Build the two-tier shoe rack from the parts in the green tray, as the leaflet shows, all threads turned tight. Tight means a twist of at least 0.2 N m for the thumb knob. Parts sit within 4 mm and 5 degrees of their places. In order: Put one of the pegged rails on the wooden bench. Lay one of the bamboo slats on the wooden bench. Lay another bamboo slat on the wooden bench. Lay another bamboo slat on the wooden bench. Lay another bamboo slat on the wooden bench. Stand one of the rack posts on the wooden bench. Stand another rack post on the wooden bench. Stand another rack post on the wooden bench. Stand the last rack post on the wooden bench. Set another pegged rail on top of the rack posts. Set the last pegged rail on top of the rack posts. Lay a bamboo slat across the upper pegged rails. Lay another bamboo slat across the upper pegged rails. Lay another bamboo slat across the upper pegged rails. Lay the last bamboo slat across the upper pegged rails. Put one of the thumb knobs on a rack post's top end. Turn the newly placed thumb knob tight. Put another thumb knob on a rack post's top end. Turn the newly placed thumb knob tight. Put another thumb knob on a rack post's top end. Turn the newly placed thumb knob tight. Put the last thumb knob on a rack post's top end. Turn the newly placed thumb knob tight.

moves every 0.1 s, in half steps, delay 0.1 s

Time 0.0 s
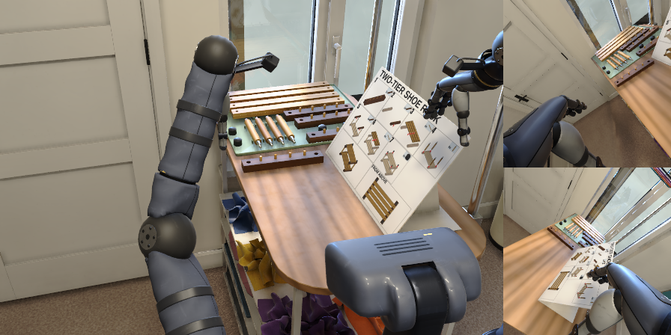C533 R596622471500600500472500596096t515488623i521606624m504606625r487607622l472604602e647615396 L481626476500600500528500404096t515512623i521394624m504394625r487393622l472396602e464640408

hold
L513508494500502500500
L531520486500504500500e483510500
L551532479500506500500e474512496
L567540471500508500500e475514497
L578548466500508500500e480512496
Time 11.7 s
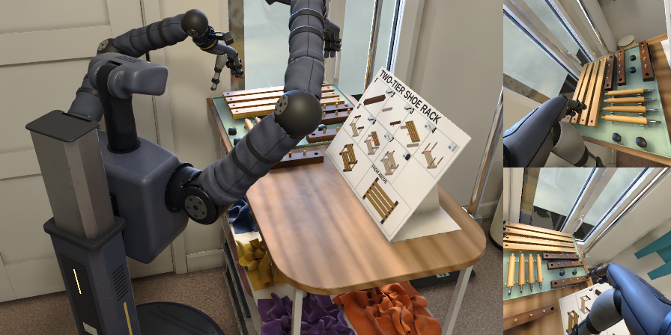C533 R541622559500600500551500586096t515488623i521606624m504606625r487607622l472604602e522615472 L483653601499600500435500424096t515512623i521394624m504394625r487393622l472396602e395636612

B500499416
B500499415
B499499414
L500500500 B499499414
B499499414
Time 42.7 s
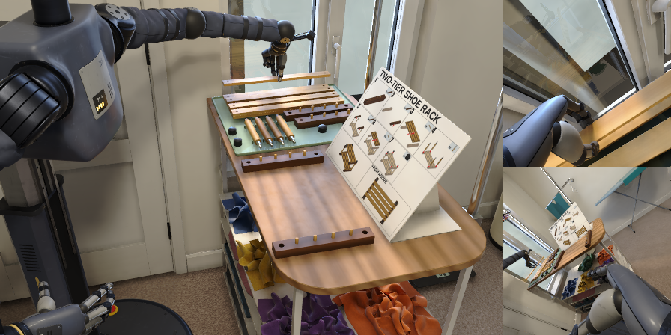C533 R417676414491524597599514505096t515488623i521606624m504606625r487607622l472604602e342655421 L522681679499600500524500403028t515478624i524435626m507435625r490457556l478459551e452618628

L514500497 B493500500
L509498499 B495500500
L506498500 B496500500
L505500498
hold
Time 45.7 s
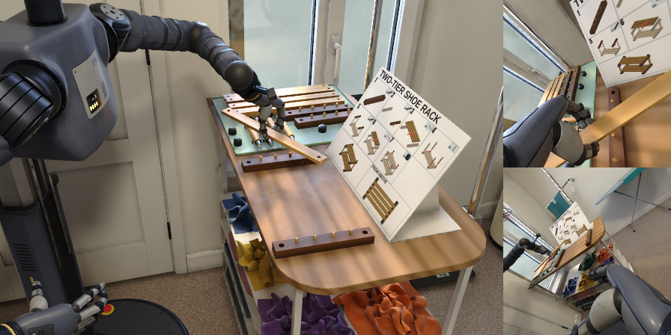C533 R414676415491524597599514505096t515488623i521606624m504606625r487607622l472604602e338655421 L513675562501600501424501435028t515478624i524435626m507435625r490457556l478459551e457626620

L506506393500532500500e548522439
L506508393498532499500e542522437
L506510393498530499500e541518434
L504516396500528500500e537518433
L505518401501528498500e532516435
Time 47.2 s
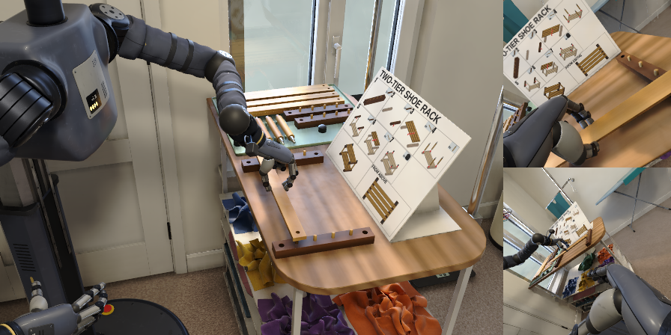C533 R414676415491524597599514505096t515488623i521606624m504606625r487607622l472604602e338655421 L515687513501600500402501479028t515479624i524436626m507435625r490457556l478459551e475637588

L501506498497502501500
L499506497
L500506500
L500510500
L500516500
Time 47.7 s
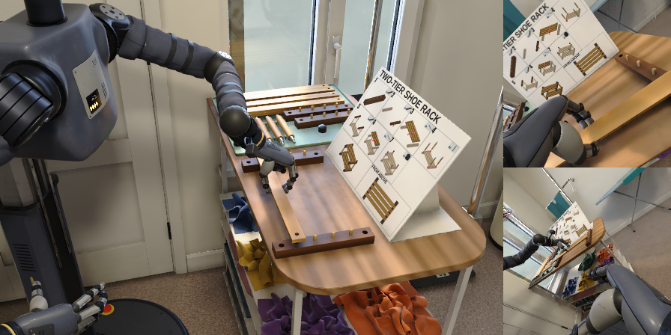C533 R414676415491524597599514505096t515488623i521606624m504606625r487607622l472604602e338655421 L515689513501600499402501480028t515478624i524436626m507435625r490457556l478459551e475638588

hold
hold
L500500500
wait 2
L497502501498500499500
L497502501496498499500
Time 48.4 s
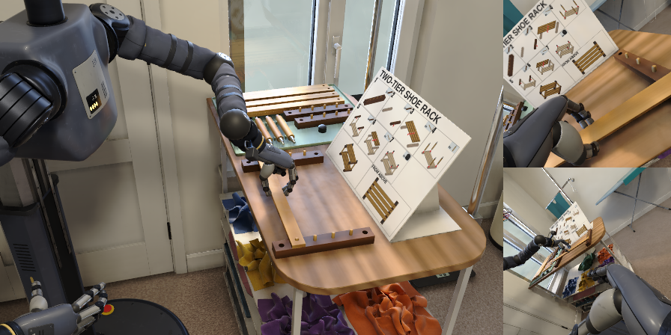C533 R414676415491524597599514505096t515488623i521606624m504606625r487607622l472604602e338655421 L516691513501600499402501480028t515478624i524435626m507435625r490457556l478459551e474639588

hold
hold
L499504502497500501500
hold
hold
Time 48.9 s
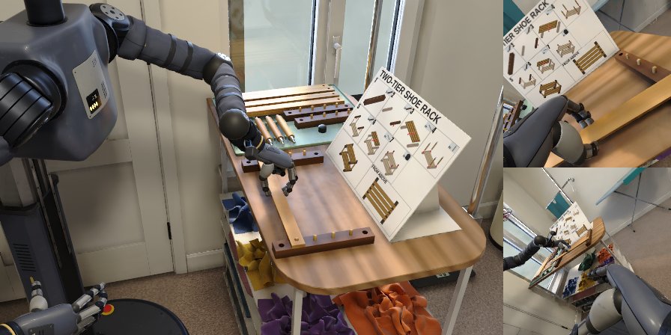C533 R414676415491524597599514505096t515488623i521606624m504606625r487607622l472604602e338655421 L515691513501600496402501479028t515478624i524435626m507435625r490457556l478459551e474639589

L499504502498500499500
hold
hold
hold
L500504500497498501500
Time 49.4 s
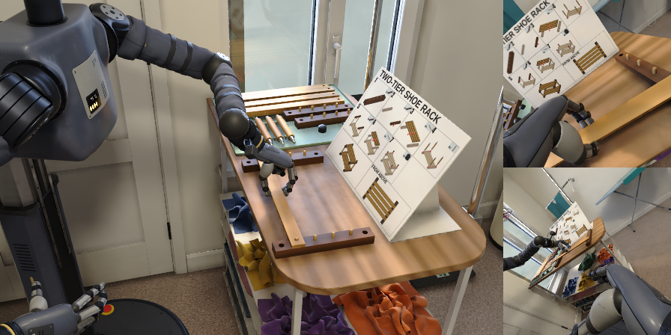C533 R414676415491524597599514505096t515488623i521606624m504606625r487607622l472604602e338655421 L515691513502600495402501479028t515478624i524435626m507435625r490457556l478459551e473640590

hold
hold
hold
L499504502498500499500
hold
hold
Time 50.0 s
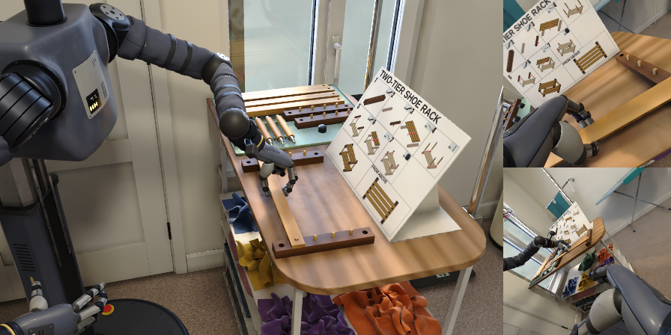C533 R414676415491524597599514505096t515488623i521606624m504606625r487607622l472604602e338655421 L515691513502600493402500478028t515478624i524436626m507435625r490457556l478459551e473640590

L500504500500498500500
hold
hold
L499494502
L499484502
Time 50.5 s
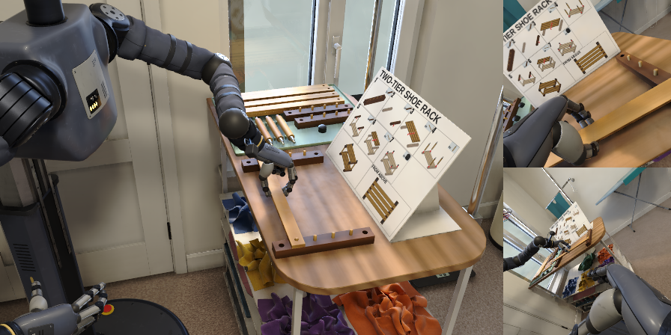C533 R414676415491524597599514505096t515488623i521606624m504606625r487607622l472604602e338655421 L515691513502600493403500477028t515478624i524436626m507435625r490457556l478459551e473640590

L500480500
L501482498
hold
L500496500
hold
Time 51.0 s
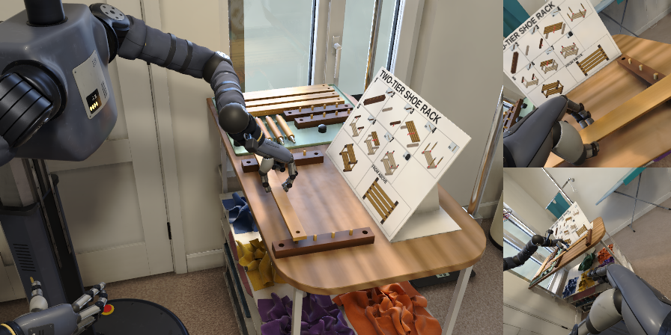C533 R414676415491524597599514505096t515488623i521606624m504606625r487607622l472604602e338655421 L515687513502600493403500477028t515478624i524436626m507435625r490457556l478459551e473639590

hold
L500500500500502500500
L500502500
L500504500500502500500
L499506502
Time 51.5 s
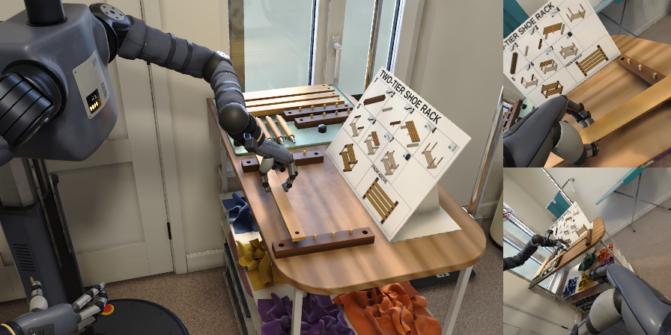C533 R414676415491524597599514505096t515488623i521606624m504606625r487607622l472604602e338655421 L515688513502600493402500478028t515478624i524436626m507435625r490457556l478459551e473639591

L499510502
L500516500e500500500
L500512500
hold
hold
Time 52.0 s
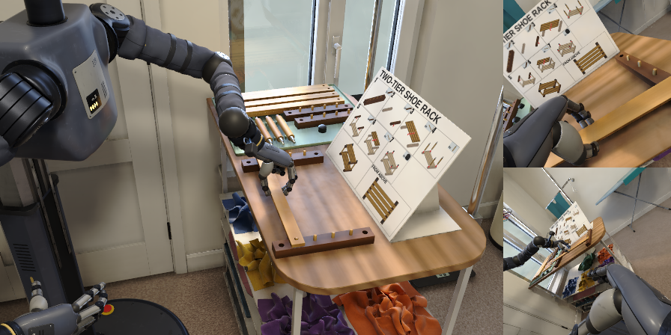C533 R414676415491524597599514505096t515488623i521606624m504606625r487607622l472604602e338655421 L515691513502600493402500479028t515479624i524436626m507435625r490457556l478459551e473639591

hold
L500500500498500499500
hold
L500500500497500501500
hold
hold
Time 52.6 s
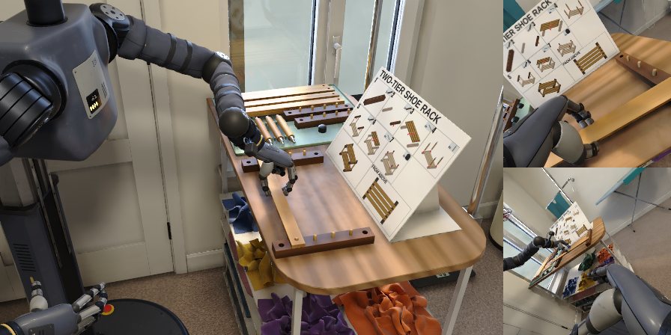C533 R414676415491524597599514505096t515488623i521606624m504606625r487607622l472604602e338655421 L515691513502600492402500479028t515479624i524436626m507435625r490457556l478459551e473639591

L500500500498500499500
hold
L500500500498498499500
hold
hold
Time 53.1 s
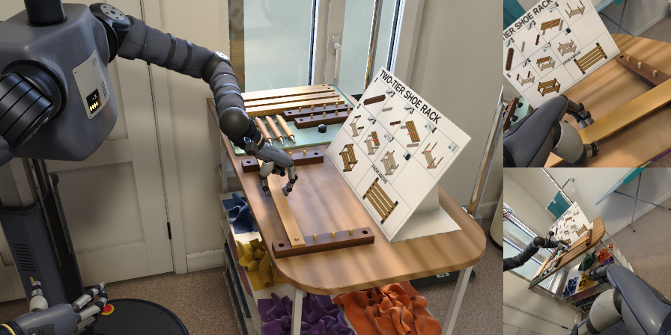C533 R414676415491524597599514505096t515488623i521606624m504606625r487607622l472604602e338655421 L515691513502600490402500478028t515479624i524436626m507435625r490457556l478459551e472640592

L498500499498500499500
hold
L499500502498500499500t502491499m499504499l500499500
hold
hold
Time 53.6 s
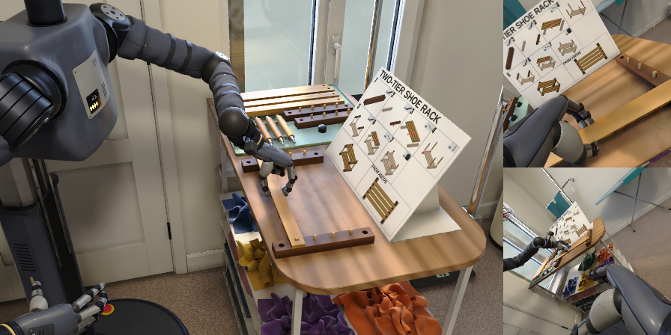C533 R414676415491524597599514505096t515488623i521606624m504606625r487607622l472604602e338655421 L515691513503599489402500478028t515479625i524436626m506435625r490457556l478458551e472640592

hold
R512504524496496499500
R523510550495490496500
R535516574491486494500
R545518589490484494500
R548520596488482491500
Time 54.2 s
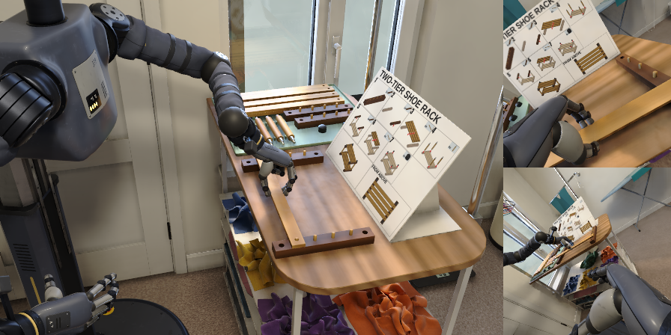C533 R418678424486528595599512511096t515488623i521606624m504606625r487607622l472604602e339658423 L515691513503599489402500478028t515478625i524435626m506435626r490457556l478458551e472640592

R548520596488480491500
R549520599488482493500
R548520601488482493500
R548520601488482491500
R549520599488482491500e549538517
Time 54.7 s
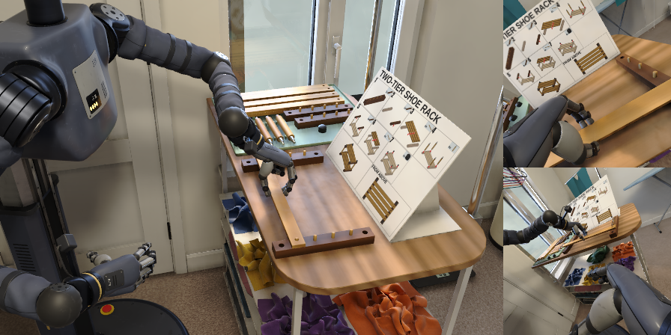C533 R430684450471539588596507528096t515488623i521606624m504606625r487607622l472604602e347665427 L515691513503599489402500478028t515478625i524435626m506435626r490457556l478458551e472640592

R549520599487482490500e556540522
R548520601487482490500e560538522
R548520601488482493500e567536522
R548522601488482493500e571534522
R548522601488482491500e578526503
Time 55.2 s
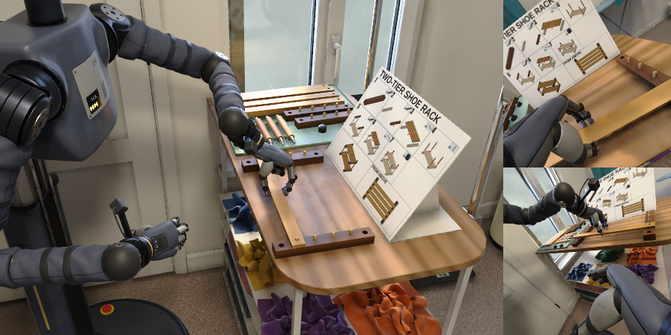C533 R443690477460551576590504544096t515488623i521606624m504606625r487607622l472604602e363675432 L515691513503599489402500478028t515478625i524435626m506435626r490457556l478458551e472640592

R548522601488482491500e584524501 Lt500491498
R547522598487482490500e591520499
R547520598488482491500e597514500
R544520590490484494500e597506495
R538518579490486494500e592500495
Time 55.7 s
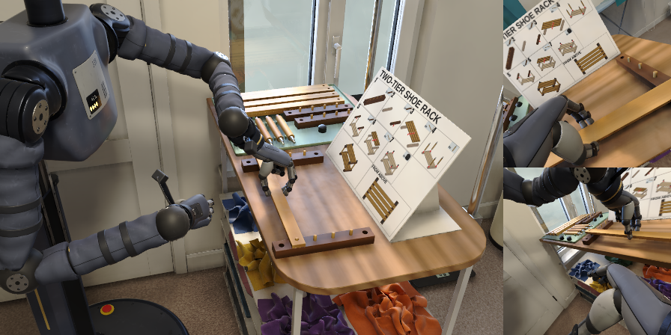C533 R455696503452562562580503560096t515488623i521606624m504606625r487607622l472604602e386681432 L515691513503599489402500478028t515478624i524435626m506435626r490457556l478458551e472640592

R531514564491490494500e579498497
R523512550493492495500e561496498
R513508527e534496501
R505502509
hold
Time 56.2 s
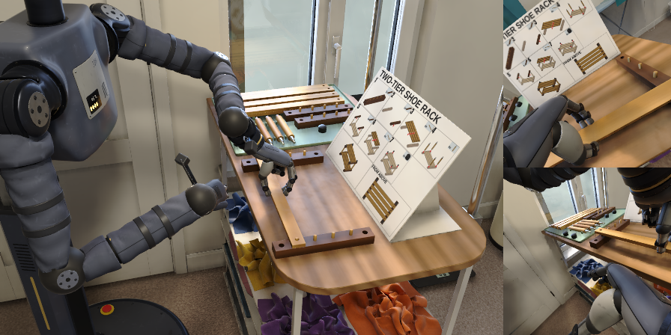C533 R463700518449568553574504567096t515488623i521606624m504606625r487607622l472604602e405681432 L515691513503599489402500478028t515478624i524436626m506435626r490457556l478458551e472640592

hold
L500502500498500499500
hold
L500502500498502499500
hold
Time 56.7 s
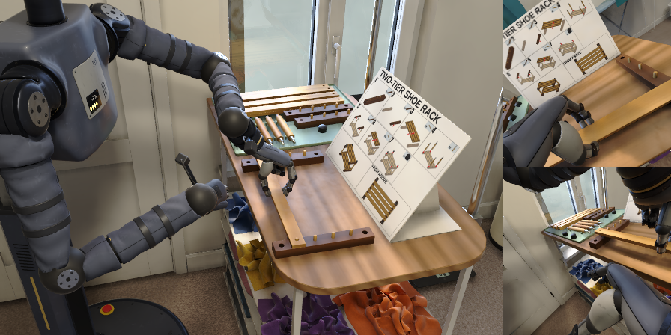C533 R463700518449568553574504567096t515488623i521606624m504606625r487607622l472604602e405681432 L515691513503599488402500478028t515478624i524436626m506435625r490457556l478458551e472640593

hold
L500502500498500499500
L502504501
L502504501498500499500
hold
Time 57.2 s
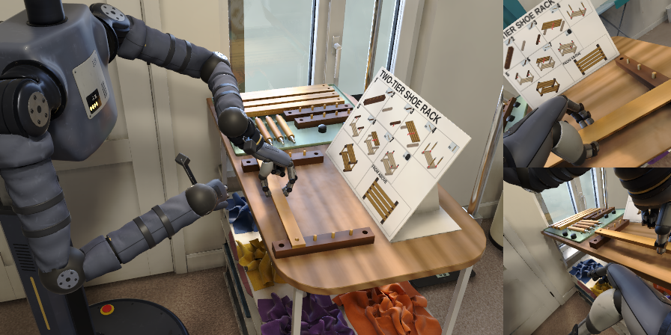C533 R463700518449568553574504567096t515488623i521606624m504606625r487607622l472604602e405681432 L515691513503599487402501479028t515478624i524436626m506435626r490457556l478458551e471640593

hold
hold
hold
L500502500
L500504500t500494499i500504499m500502499
L500504500t500498500i500501500m500501500
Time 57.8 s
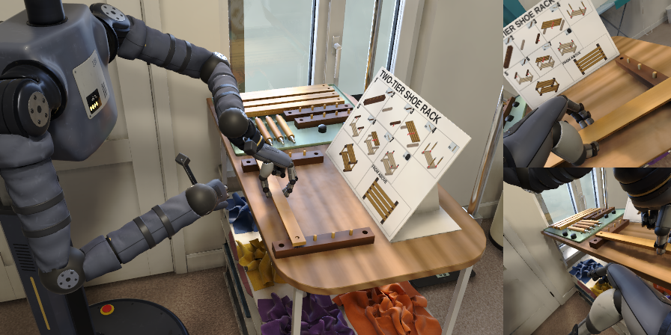C533 R463700518449568553574504567096t515488623i521606624m504606625r487607622l472604602e405681432 L516692513504599487402501479028t515478624i524436626m506435626r490457556l478458551e471640593

Lt500501500i500499500m500499500
Lt500502500i500498500m500498500
Lt500503500i500497500m500496500
Lt500504500i500495500m500495500
Lt500502500i500493500m500494500r500500503l501502503
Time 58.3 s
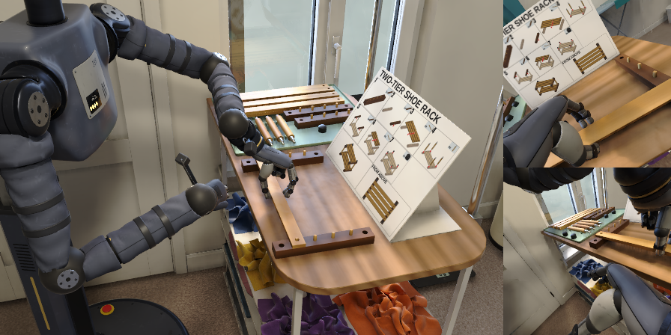C533 R463700518449568553574504567096t515488623i521606624m504606625r487607622l472604602e405681432 L516692513504599487402501479034t515482625i524433626m506432626r490457556l478458551e471641593

Lt500498500r500501504l500501503
Lr500502507l501502505
Lr500501504l500501503
Lr500499503
Lt500499500r500500502l500500502
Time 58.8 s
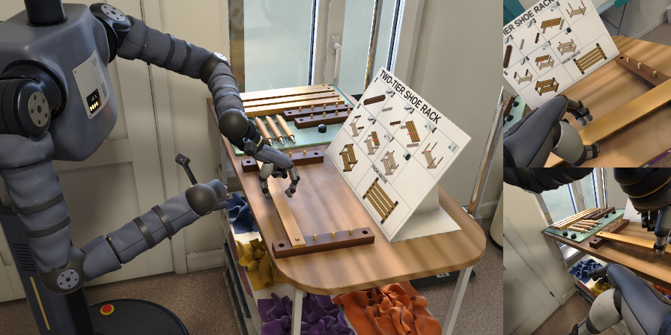C533 R463700518449568553574504567096t515488623i521606624m504606625r487607622l472604602e405681432 L516692513504599487402501479039t515481625i524426626m506427626r490459563l478460556e471641593

Lr500500502
hold
Lr500501501l501500502
L500496500i500501500r500501501
L499474502r500501501
L501452509500498500500
L502446539501488503500
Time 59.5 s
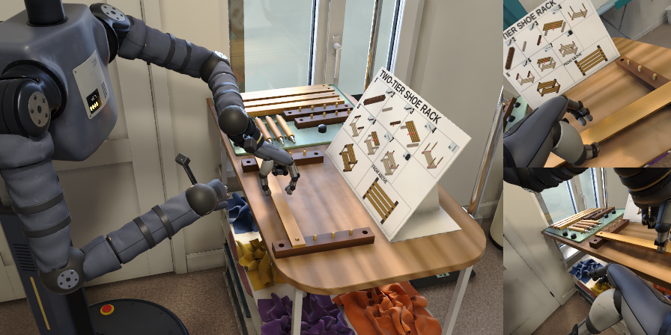C533 R463700518449568553574504567096t515488623i521606624m504606625r487607622l472604602e405681432 L516689513504599486402501479038t515480625i524427626m506427626r490460566l479460559e471640594

L505452575501478503500e490468548
L507464597501474503500e480466563
L508476606501474503500e470470566
L507486608501474503500
L509488609501472503500
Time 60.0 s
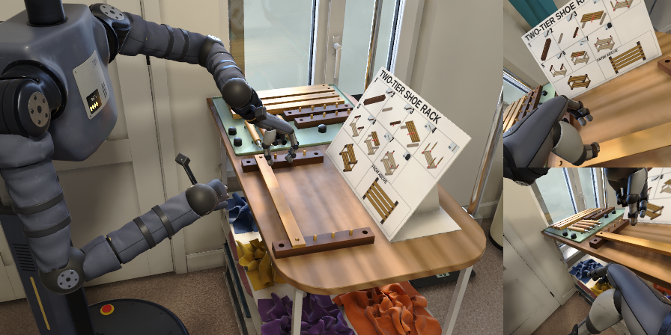C533 R463700518449568553574504567096t515488623i521606624m504606625r487607622l472604602e405681432 L517679536504599488409499459038t515480625i524427626m506427626r490460566l479460559e467632606

L509490609503472503500
L507492608503472503500
L506494610501470503500e458472548
L506496610501468503500e462466543
L506496610503466503500
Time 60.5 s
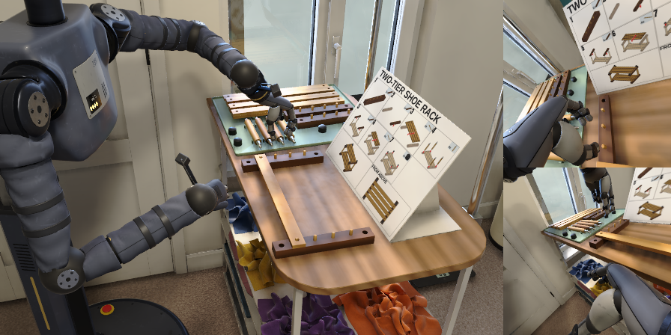C533 R463700518449568553574504567096t515488623i521606624m504606625r487607622l472604602e405681432 L519676566505599490423497436038t515480625i524427626m506427626r490460566l479460559e455626622

L505496607503464503500
L504498609503464503500
L504498609503464503500
L504498609503466503500
L505498607503466503500
